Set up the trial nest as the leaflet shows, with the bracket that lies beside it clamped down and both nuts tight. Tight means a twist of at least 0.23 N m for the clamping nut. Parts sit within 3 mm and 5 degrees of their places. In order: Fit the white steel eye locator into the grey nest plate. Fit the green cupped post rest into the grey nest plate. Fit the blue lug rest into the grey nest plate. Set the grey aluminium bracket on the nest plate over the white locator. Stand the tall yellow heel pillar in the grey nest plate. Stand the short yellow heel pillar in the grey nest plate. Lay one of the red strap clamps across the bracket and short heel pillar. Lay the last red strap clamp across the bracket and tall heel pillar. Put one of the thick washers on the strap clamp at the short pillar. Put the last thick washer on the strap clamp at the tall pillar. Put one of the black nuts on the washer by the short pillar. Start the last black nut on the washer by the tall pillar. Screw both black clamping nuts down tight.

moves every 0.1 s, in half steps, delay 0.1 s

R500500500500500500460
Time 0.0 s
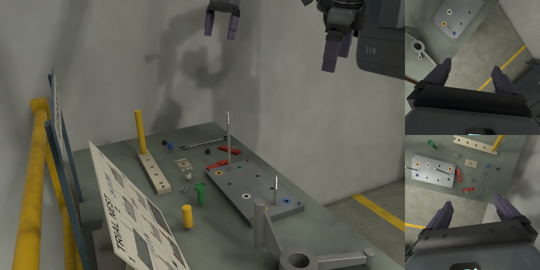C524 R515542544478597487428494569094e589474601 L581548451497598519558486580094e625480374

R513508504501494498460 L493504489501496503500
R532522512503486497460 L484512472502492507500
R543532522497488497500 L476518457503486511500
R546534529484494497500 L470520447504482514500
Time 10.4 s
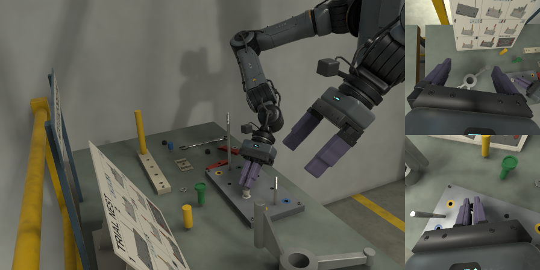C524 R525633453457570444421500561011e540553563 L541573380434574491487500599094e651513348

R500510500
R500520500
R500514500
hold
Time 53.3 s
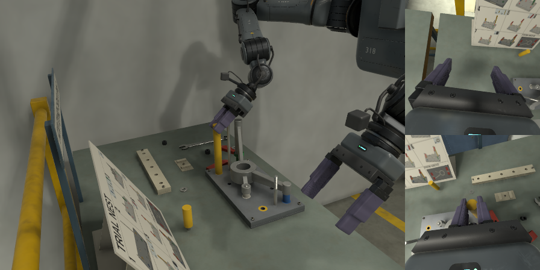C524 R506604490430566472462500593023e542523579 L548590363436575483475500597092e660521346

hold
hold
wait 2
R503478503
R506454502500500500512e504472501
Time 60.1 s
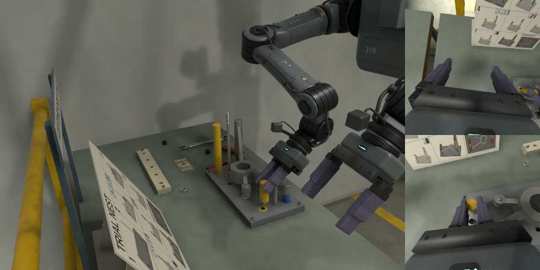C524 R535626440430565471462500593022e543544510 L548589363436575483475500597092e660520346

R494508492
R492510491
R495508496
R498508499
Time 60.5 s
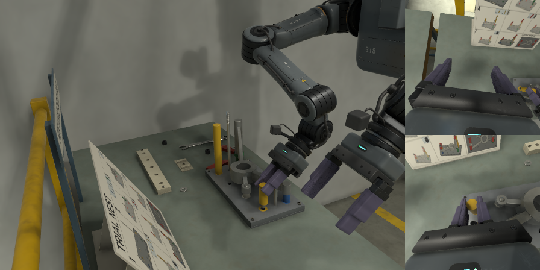C524 R534628438430565471462500593022e543544509 L548590363436575483475500597092e660520346

R500508500
R500506500
hold
hold
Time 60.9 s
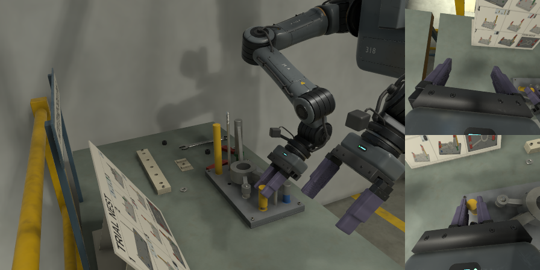C524 R534630438430565471462500592022e543545509 L548590363436575483475500597092e660520346

hold
R500510500
R500518500
R500514500
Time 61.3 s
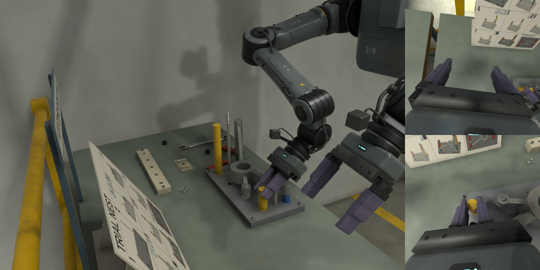C524 R534631438430565471462500593022e543545509 L548590363436575483475500597092e660520346

hold
R500500500501500498500
hold
hold
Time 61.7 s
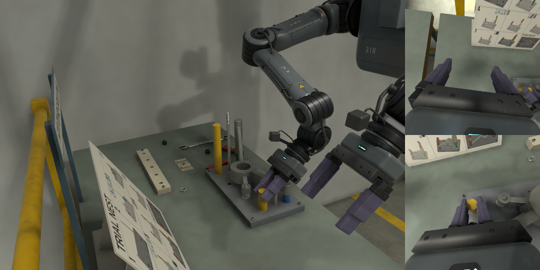C524 R534632438431566471462501592022e543546509 L548589363436575483475500597092e660520346

R500502500500500500513
hold
hold
hold
hold
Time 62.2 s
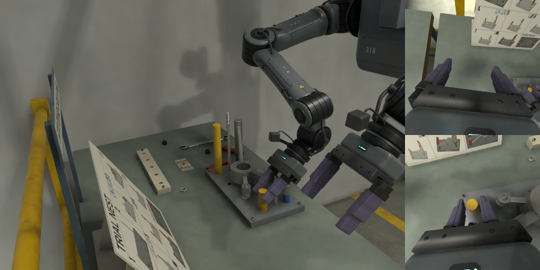C524 R534632438431566471462501592035e543546509 L548590363436575483475500597092e660520346

hold
R504476501
R506450502
R501430503500500500503e495458496
R492420500e490444499
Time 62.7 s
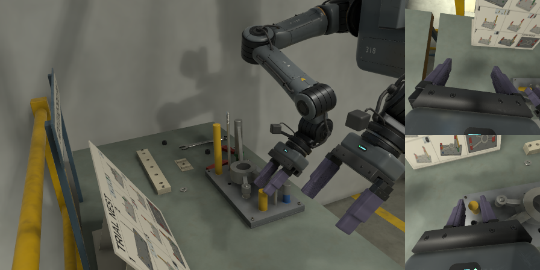C524 R535625439431566471462501592035e543544510 L548590363436575483475500597092e660520346

R457430489500498500500e482446524
R422450480503496499500
R402462478503494499500
R400466477501492498500
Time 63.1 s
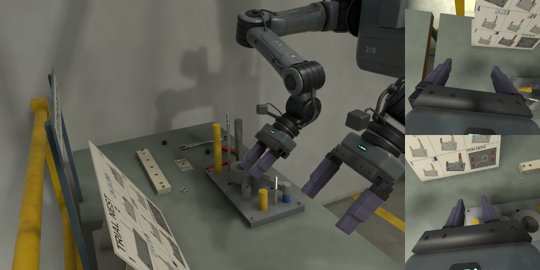C524 R523611436432567470460500592038e540533514 L548589363436575483475500597092e660520346

R402468491501492496500
R403470510501492496500
R412478540501492498500
R427486567501492498500e489474589
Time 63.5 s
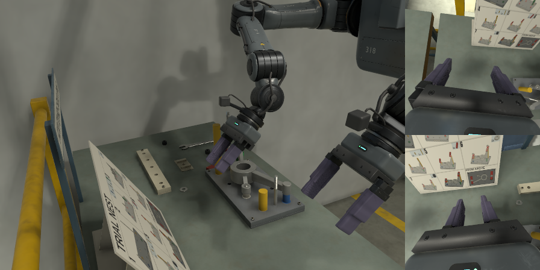C524 R502605435435569467455500589038e536526525 L548589363436575483475500597092e660520346

R447492588501492498500e492476600
R461498599501492498500e498482608
R469502601501494496500e506488609
R470500602501494496500e511494606
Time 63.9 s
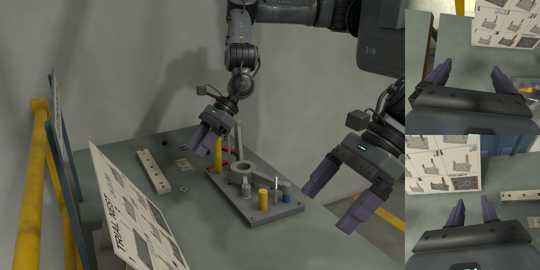C524 R490603455438570464450500587038e535521546 L548590363436575483475500597092e660521346

R470502602501494498500e518496604
R470502602501494498500e524494598
R472502602501494498500
R475504601501494498500
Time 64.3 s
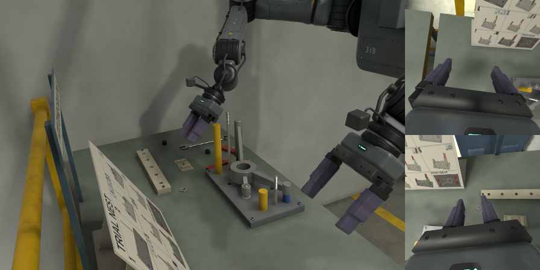C524 R484604478441571462446500584038e538520569 L548589363436575483475500597092e660520346

R488512601501494496500
R503522599503492497500
R530540587503492499500
R555552567501494498500e548546574
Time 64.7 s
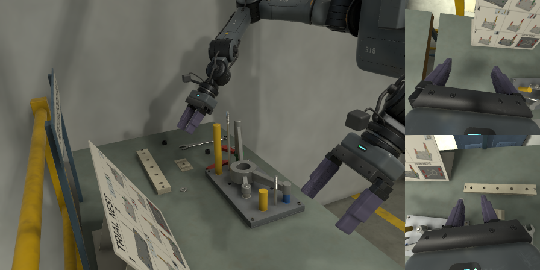C524 R483607500444573460442500581038e547522589 L548589363436575483475500597092e660521346

R571560547501494496500
R577562534503494499500
R582564527503494499500e536534540
R582564527501494498500
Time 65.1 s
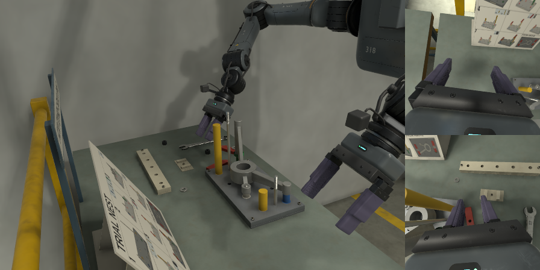C524 R499620510448574458438500578038e557531602 L548589363436575483475500597092e660520346

R574558525501494498500
R559550518501496498500e523524520
R533544508e509524505
R511534499500498500500
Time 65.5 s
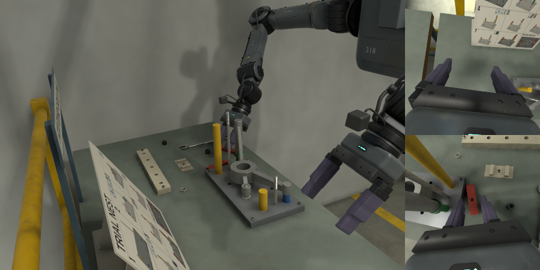C524 R513633515450575457435500576038e563537608 L548590363436575483475500597092e660521346

R499516496
R500506500
hold
hold
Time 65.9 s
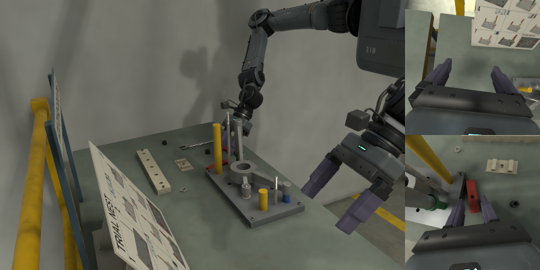C524 R514636515450575457434500576038e562539607 L548590363436575483475500597092e660520346

R495512494
R490526491
R488532490
R490530491
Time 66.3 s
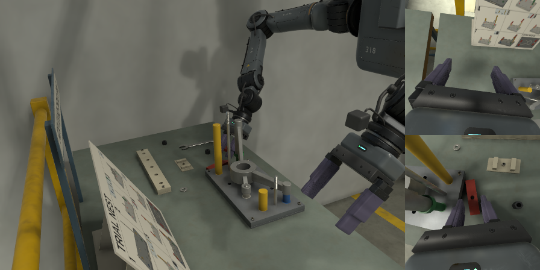C524 R513640513450575457434500576038e561541605 L548590363436575483475500597092e660520346

R492526493
R494520494
R495510496
hold
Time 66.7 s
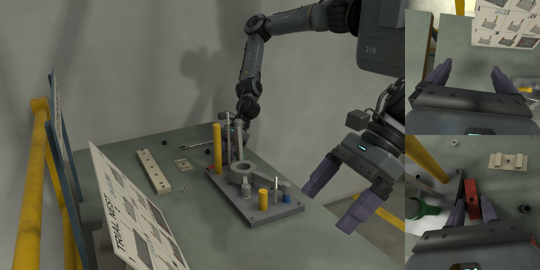C524 R511645512450575457434500575038e558544601 L548589363436575483475500597092e660520346

R500500500
R502500501501498498461
hold
hold
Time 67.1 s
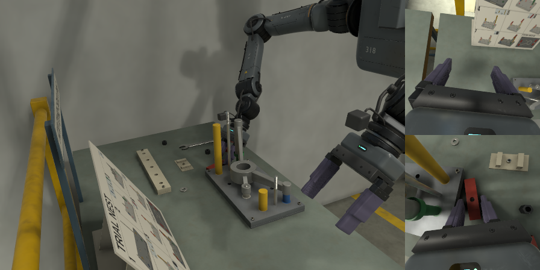C524 R511645512451576456434500575038e557544601 L548589363436575483475500597092e660520346

hold
hold
hold
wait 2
R498478499
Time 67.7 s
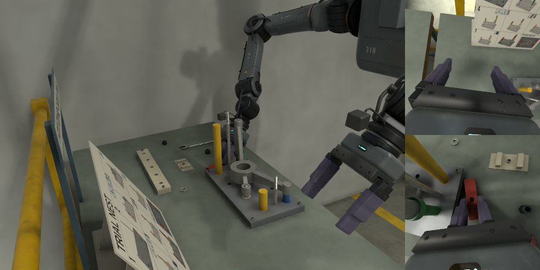C524 R511645512451576456434500575025e557544601 L548590363436575483475500597092e660520346

R495452496500502500500
R482426490
R471410485499504502500
R463402478500506500500e494462500
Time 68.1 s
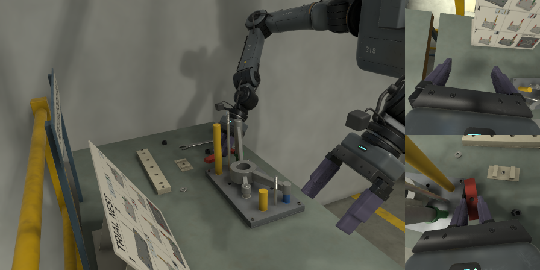C524 R509633511451576457435500576025e559540603 L548590363436575483475500597092e660520346

R458402474500506500500e485460489
R454402473500506500500
R456404472500506500500
R460406467499506502500
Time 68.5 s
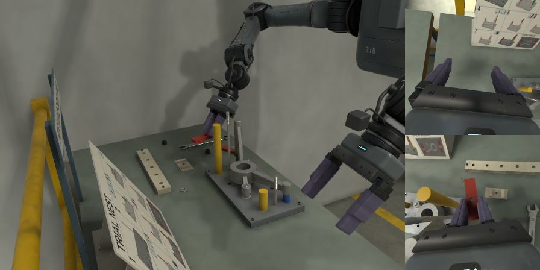C524 R499612505449576460439500579025e557532602 L548590363436575483475500597092e660521346

R465410458499508502500
R483420440500508500500
R503436423500508500500e453460429
R523460411500508500500e449466413
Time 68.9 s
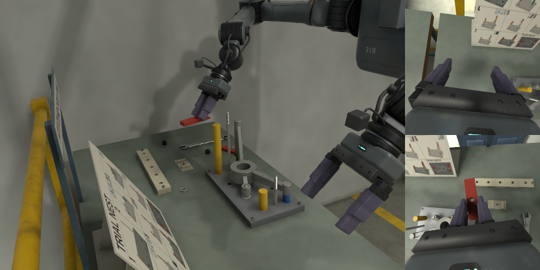C524 R494593494447576463443500582025e550525593 L548590363436575483475500597092e660520346

R537480407500508500500e452474404
R546494405500506500500e458482399
R549498404499506502500e464484393
R551500405499506502500e471486384
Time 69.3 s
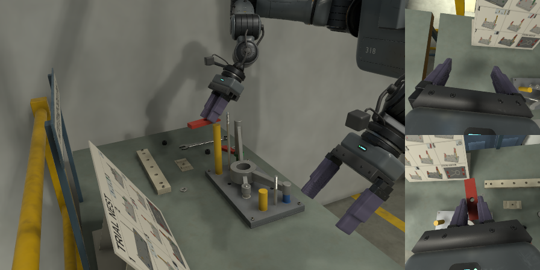C524 R503590474444576466448500585025e540519573 L548589363436575483475500597092e660521346

R550500407500506500500e480486381
R550498407500506500500
R552498407500506500500
R558508413500506500500e511484378
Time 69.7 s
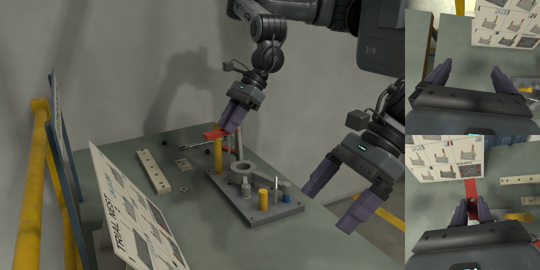C524 R514590453443576469452500588025e535516546 L548590363436575483475500597092e660521346

R567518425500506500500e526462376
R576532450500508500500e538452384
R583546476500508500500e546456393
R582558505500508500500e542474412
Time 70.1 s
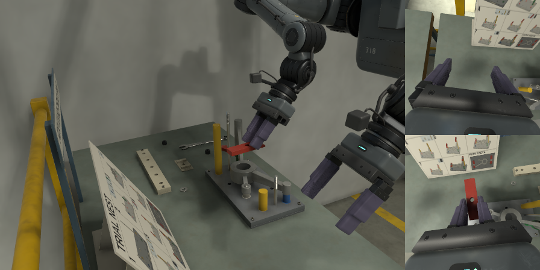C524 R530595439441576472457500590025e541509519 L548590363436575483475500597092e660521346

R576562524500506500500e540486425
R560562529500504500500e531506441
R543558522500504500500
R524546512
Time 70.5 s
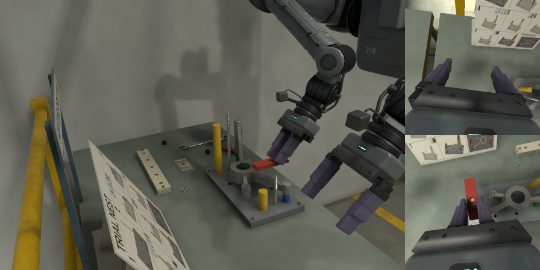C524 R545609443440576474461500592025e549507502 L548590363436575483475500597092e660521346

R511534505
R504518501
R500504500
hold
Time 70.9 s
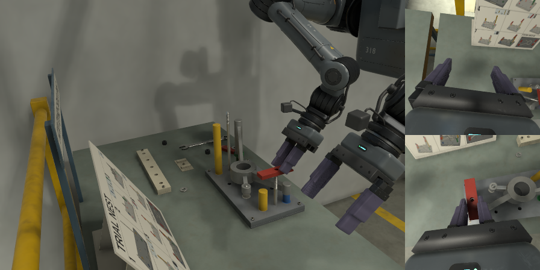C524 R547616444440576475461500592025e550512498 L548589363436575483475500597092e660521346

hold
R499504497499500502500
R499508496
R501506498
R500504500
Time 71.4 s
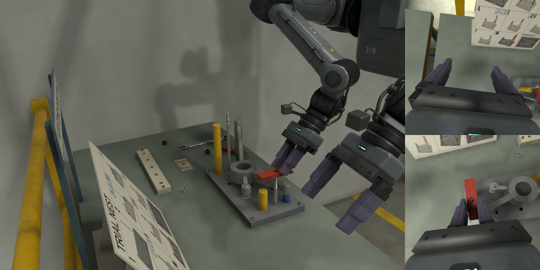C524 R547617444439575475462500592025e550513497 L548590363436575483475500597092e660521346

R500506500
R500506500
hold
hold
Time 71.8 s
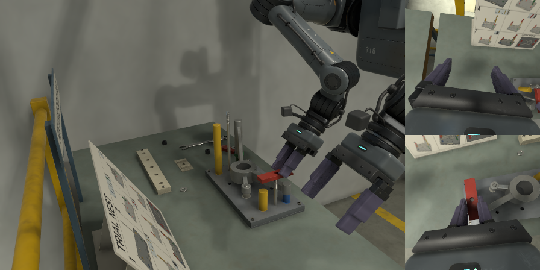C524 R547618444439575475461500592025e550514497 L548590363436575483475500597092e660521346

hold
R500508500
R500520500
R500524500
R500524500
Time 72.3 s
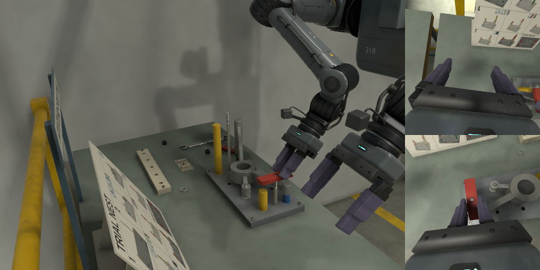C524 R547620444439575475461500592025e550516496 L548590363436575483475500597092e660521346

R500522500
R500520500
R500510500
R500502500
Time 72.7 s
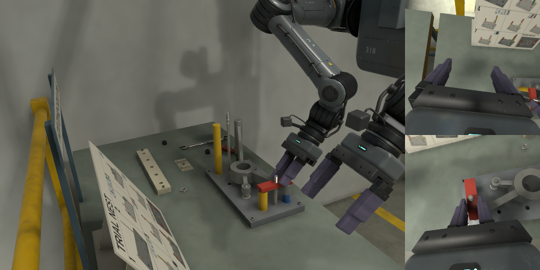C524 R547626444439575475462500592025e550520495 L548590363436575483475500597092e660521346

hold
hold
R500500500500500500512
hold
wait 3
